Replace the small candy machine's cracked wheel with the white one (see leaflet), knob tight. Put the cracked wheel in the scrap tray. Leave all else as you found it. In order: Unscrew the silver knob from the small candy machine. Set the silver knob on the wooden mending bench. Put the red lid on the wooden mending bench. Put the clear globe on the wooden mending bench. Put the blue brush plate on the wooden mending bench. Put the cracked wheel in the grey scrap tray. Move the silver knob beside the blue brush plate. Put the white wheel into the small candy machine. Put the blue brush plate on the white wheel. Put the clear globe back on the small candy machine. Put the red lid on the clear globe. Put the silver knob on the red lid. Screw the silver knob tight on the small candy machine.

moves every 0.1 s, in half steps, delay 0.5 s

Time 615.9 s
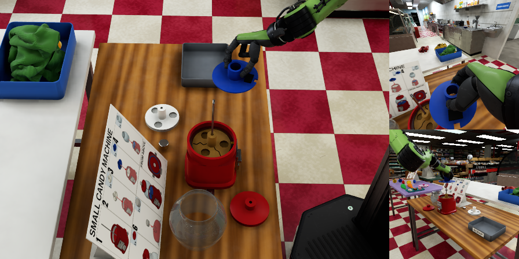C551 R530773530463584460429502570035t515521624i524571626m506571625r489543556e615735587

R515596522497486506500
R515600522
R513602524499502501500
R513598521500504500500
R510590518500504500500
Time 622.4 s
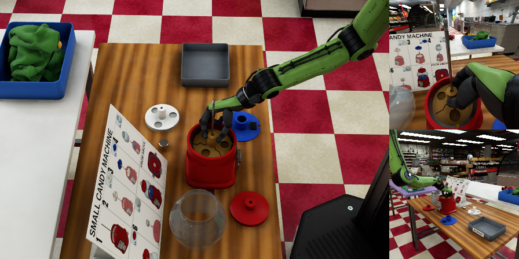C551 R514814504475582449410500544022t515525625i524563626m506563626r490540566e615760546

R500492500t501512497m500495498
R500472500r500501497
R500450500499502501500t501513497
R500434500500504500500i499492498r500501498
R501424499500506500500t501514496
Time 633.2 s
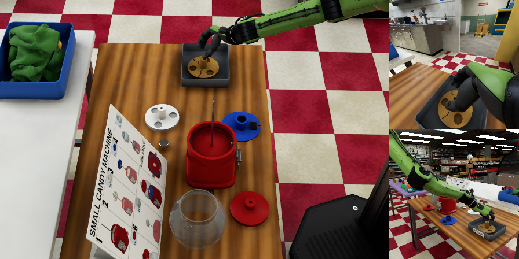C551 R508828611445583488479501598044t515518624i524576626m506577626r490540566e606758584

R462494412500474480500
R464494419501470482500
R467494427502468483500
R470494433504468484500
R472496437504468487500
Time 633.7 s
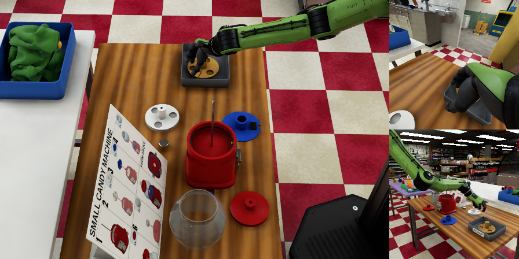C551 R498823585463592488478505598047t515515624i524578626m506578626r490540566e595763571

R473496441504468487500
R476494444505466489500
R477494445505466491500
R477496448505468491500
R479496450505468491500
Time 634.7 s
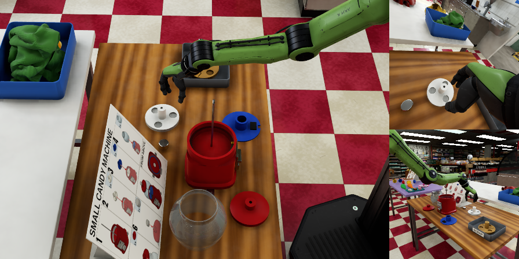C551 R484821551498599484430511571047t515515624i524578626m506578626r490540566e576762547

R500500494
R500500500500500500500
hold
B500500501
B500500511
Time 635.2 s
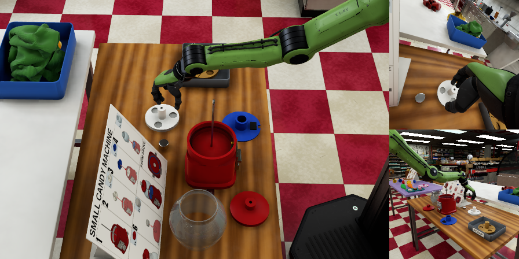C551 R480820541507599489416512553047t515515624i524578626m506578626r490540566e571759541

B500500526
R498500496 B500500536
B500500532
R501498499 B500500517
R502498504
hold
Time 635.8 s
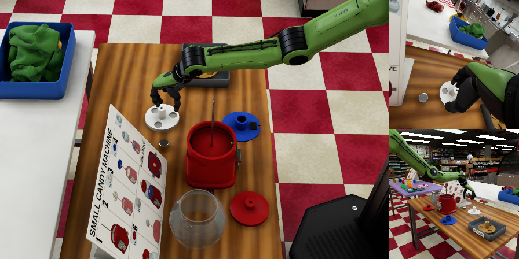C551 R480820539507599489415512552047t515515624i524578626m506578626r490540566e570759539

hold
R500500497
hold
hold
hold
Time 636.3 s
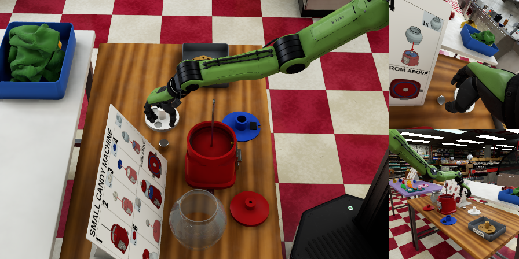C551 R476820523508599490411512545047t515515624i524578626m506578626r490540566e567759531

R500504500
R500516500e500516500
R499530499e500534500
R500544500e500544500
R500550500e499542499
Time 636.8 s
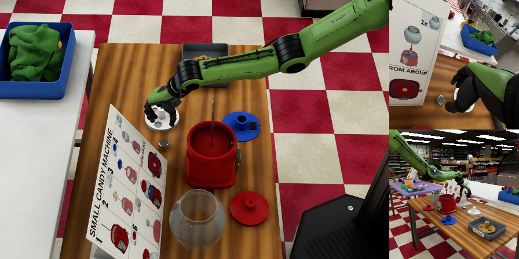C551 R476820524508599490411512545047t515515624i524578626m506578626r490540566e567759532

R500552500e500540497
R500544497e499540499
R500534497e501542501
R500520500e503536503
hold
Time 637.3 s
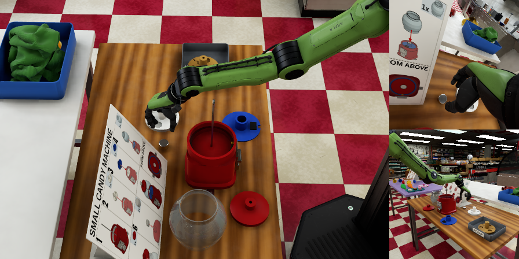C551 R476828524508599490411512545047t515515624i524578626m506578626r490540566e567765532

R500500500
hold
hold
hold
R500516500500498500500
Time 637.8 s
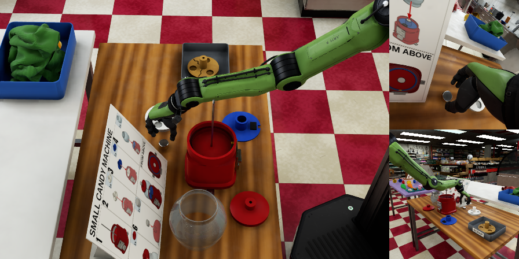C551 R476837524508599490411512545047t515515624i524578626m506578626r490540566e567776532

R501532499500496500500
R500538497500494500500
R499538499500494500500
R500532500500494500500
R500526500500494500500
R500514500
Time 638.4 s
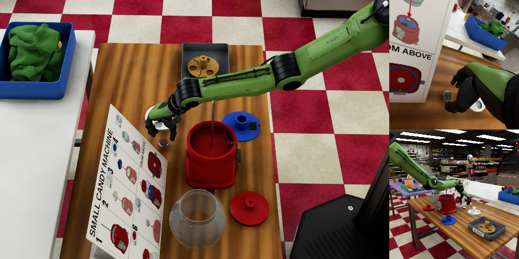C551 R476839524508599490411512544047t515515624i524578626m506578626r490540566e566776531

hold
hold
Rt500509500i500491500m500491500
Rt500513500i500487500m500488500
Rt500513500i500487500m500488500
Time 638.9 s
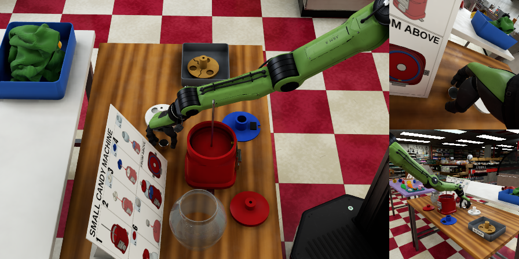C551 R476848523510599490409513539047t515515624i524578626m506578626r490540566e564774528

Rt500511500i500488500m500487500
Rt500501499i499498499m500499499
Rt500506498i499497498m500499498r500500499
Rt501512496i499497498m500498497r500500497
Rt501513497i499495499m500496498
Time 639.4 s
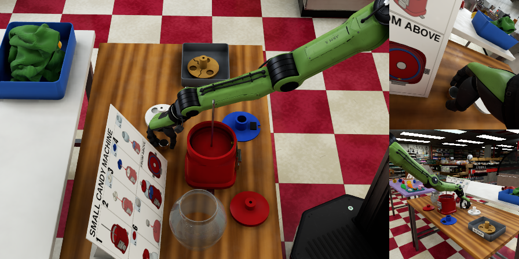C551 R476849523509599490409512539033t515522625i524571626m506571626r490540566e564774528

Ri499493498m500494498r500500497
Rr500500497
hold
Rr500500497
hold
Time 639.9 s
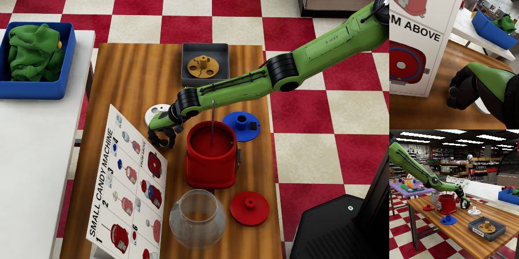C551 R476849523509599490409513539026t515526624i524566625m506568625r490540565e564774528

R500486500500502500500r500501497
R500464500500506500500
R507442507500514500500
R522424518500522500500t502511497r500501498
R539428529500528500500
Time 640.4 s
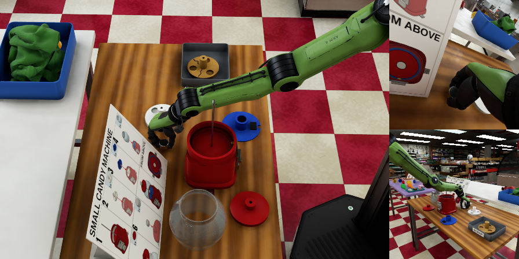C551 R476849523509599490409513539025t515526624i524566625m506567625r490540560e564774528

R550446537499534499500
R553466540499538499500i499494499r500502499
R553478540500538497500
R553490540500536497500
R555498541501538499500
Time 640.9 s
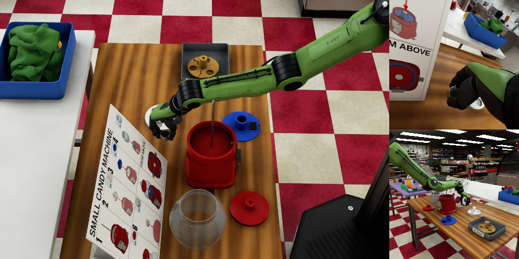C551 R478837525508599489413512548025t515526624i524566625m506567625r490541557e569778533

R555506541501538499500
R552512541501538499500
R550522537501538499500
R550530537501538499500
R543536533501530501500
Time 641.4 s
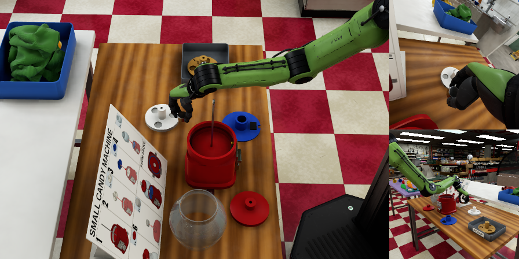C551 R491828535505599487432513572025t516526624i524566626m506567625r490543555e578783546

R535540527501520501500
R524540518501508499500
R512534508501494499500
R504528501500486500500
R503524500500484500500
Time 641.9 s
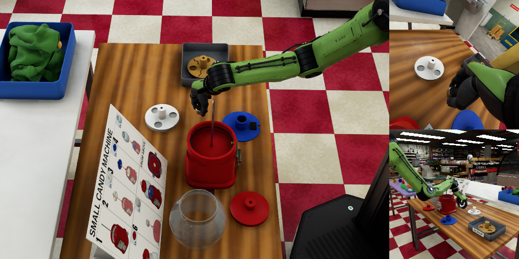C551 R507832546500599486465513593025t516526624i524566626m506567625r490544555e587785554

R500522500500484500500
R500522500500484500500
R500520500500486500500
R500518500500488500500t500511498i499493498
R500514500500490500500
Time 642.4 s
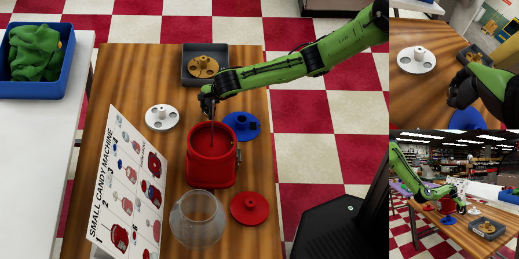C551 R512842551499599487468512594025t516526624i524566626m506567625r490544555e592787556

hold
hold
hold
Rt501509498i499495499m500496499
Rt500503500i500498500m500499500
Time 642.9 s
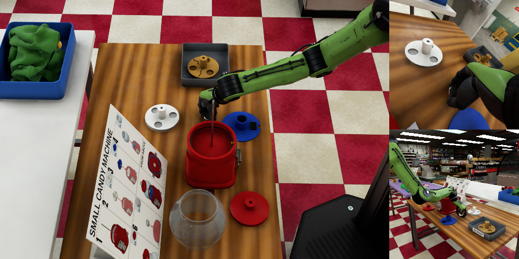C551 R512848551501599487456512589025t516526624i524566626m506567625r490544555e594788556

Rt500499500i500501500m500501500
Rt500498500i500502500m500502500
Rt500497500i500504500m500503500
Rt500496500i500505500m500504500
Rt500496500i500506500m500504500r500498504
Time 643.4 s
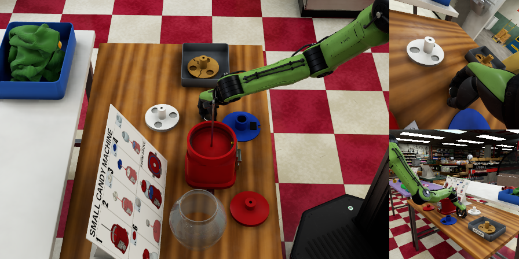C551 R512849551501599487454512588025t515526624i524566626m506567625r490544555e595788556

Rt500498500i499504500m500504500r500499505
Rm500503500r500499505
Rr500499506
R500498500500502500500t500497500i500504499m500505500
R500490500500506500500t500495500i500507499m500507500r500499504
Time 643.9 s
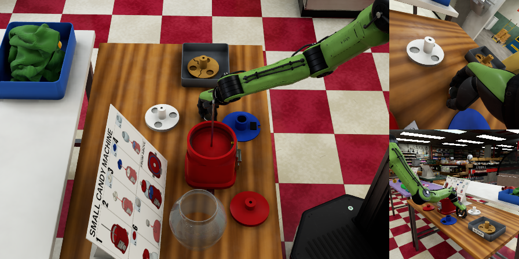C551 R512849551501599487454512588033t515522625i525570626m506570625r490544555e595788556

R499478499500514500500i500505500m500505500
R499466499500522500500i500502500m500501500
R496456499500526503500t501501500i500498500m500497500r500499501
R477454501499518510500t501506499m500498500
R458456504498506520500t500502500i500498500m500498500
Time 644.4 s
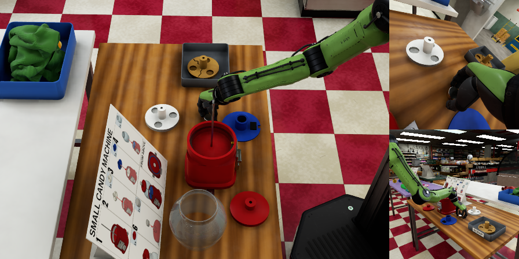C551 R512848551501599487455512588042t514519625i524575625m506576625r490541564e595788556

R444466504496496524500t500504500m500499500
R438476504495488528500t500498500
R436482506495484531500
R435482507495484531500
R432482507492486531500
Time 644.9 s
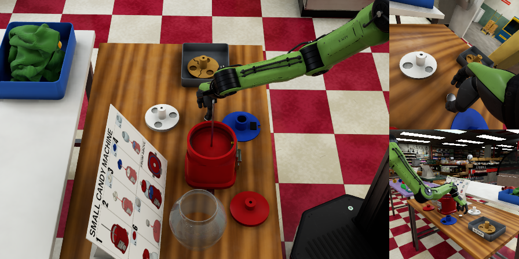C551 R508838551493599486470511595043t515519624i524577625m506577625r490540566e591786556

R432482507492488531500
R435486507492488528500
R444494507492488526500
R462510505493488519500
R482522505497492509500
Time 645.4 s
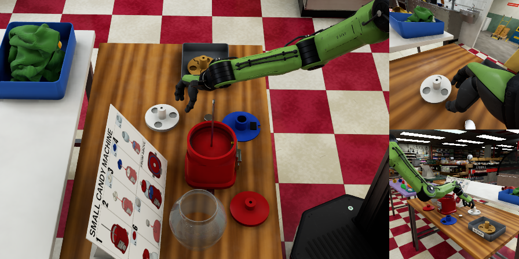C551 R492832552471594481458506591044t515518624i524576625m506576625r490540566e588783559

R494516503500496503500
hold
hold
hold
R500520503500498500500
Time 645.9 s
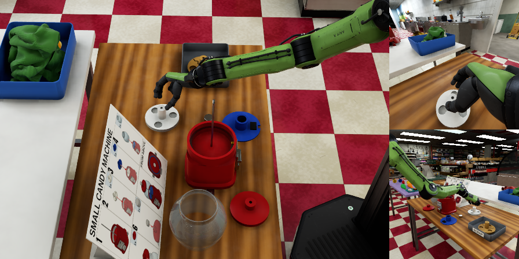C551 R475830553452583470448501585044t515517624i524576625m506576625r490540566e584781559

R497540503500494500500
R497544503500494500500
R499536501500494500500
R500520500
hold
R501500501
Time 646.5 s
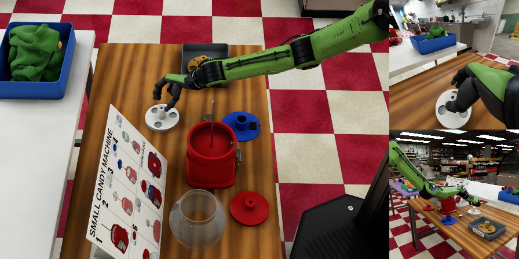C551 R475834554452582469445500584044t515517624i524576625m506576625r490540566e584782558

hold
Rt500504500i500496500m500496500
Rt500505500
Ri500496500m500495500
Rt500504500i500496500m500495500
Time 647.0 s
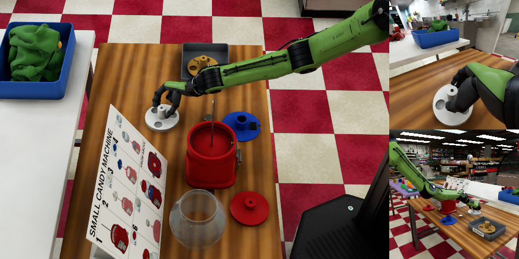C551 R474842554454582467442500581044t515517624i524576625m506576625r490540566e582782554

Rt500503500i500496500
Rt500503500i500496500m500495500
Rt500504500i500496500m500496500
Rt500504500i500496500m500495500
Rt500504500i500496500m500495500
Rt500499500i500496500m500498500
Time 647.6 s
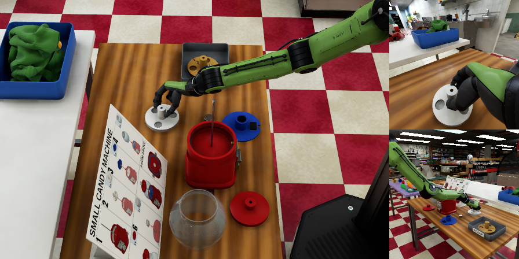C551 R474842554454582467442500581034t515522624i524572625m506571625r490540566e582782555

Ri500498500m500501500
Rt500506499m500498499r500500499
Rt501513497i499497499m500495498r500500497
hold
Rt501509498r500500497
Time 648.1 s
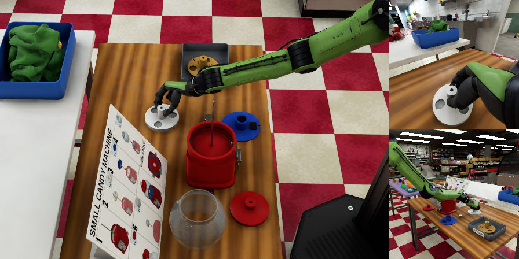C551 R474842554454582467442500581024t515526624i524566625m506565625r490540566e582782555

Rt501509498r500500497
hold
Rr500500497
Rr500501497
R501496499
R503476494499502501500
R505452491499506501500r500501498
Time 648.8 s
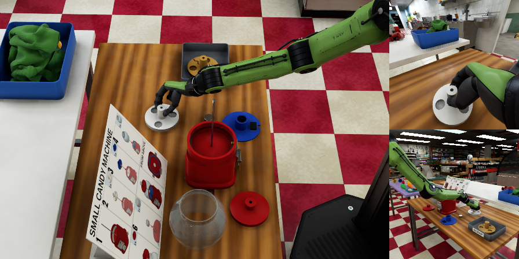C551 R474842554454582467442500581022t515527624i523565625m506564625r490540562e582782555

R510424487500508500500
R516406480500510500500t500511498i500495499m500494498
R523404470500508500500t501512497i500494498r500501499
R529422461500504500500t501513496i499494498m500493497
R529488461500492500500r500501499
R526552464499482499500
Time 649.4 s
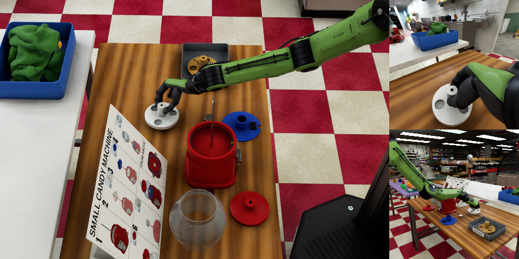C551 R475836553452582467444500583022t515527624i523565625m506564625r490541558e584782557

R519568474499482499500t501513497
R511548483500486500500
R505524491
hold
hold
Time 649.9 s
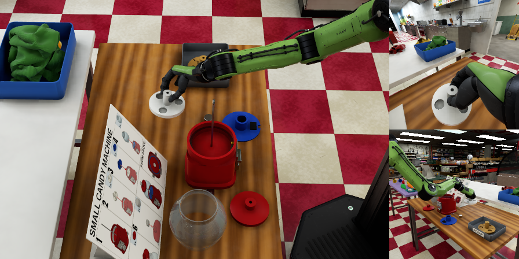C551 R480816546450582470448499585021t515528624i524564625m507564625r490542556e589782563

hold
hold
hold
hold
hold
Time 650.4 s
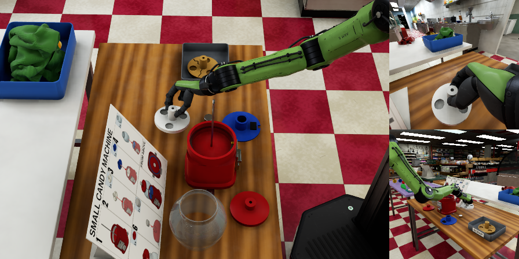C551 R484829541455582465438500579021t515528624i523564625m507564625r490543556e592785561

R500496497
R500488497e500488500
R500474500e500474500
R500460500e501462501
R501452501e502458504
R501448501e502456504
R500450500e500456503
R500454500e500456500
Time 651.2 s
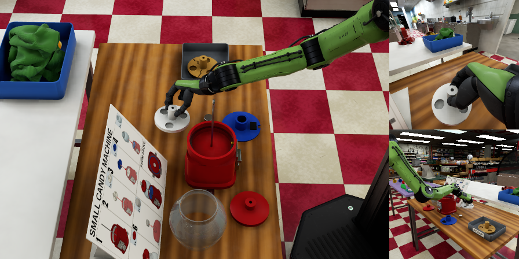C551 R484828541455582465438500579021t515528624i523564625m507564625r490543556e592784561

R501456499e500458500
R501456499e500458500
R500456500e500458500
R500456500e500458500
R500456500e500458500
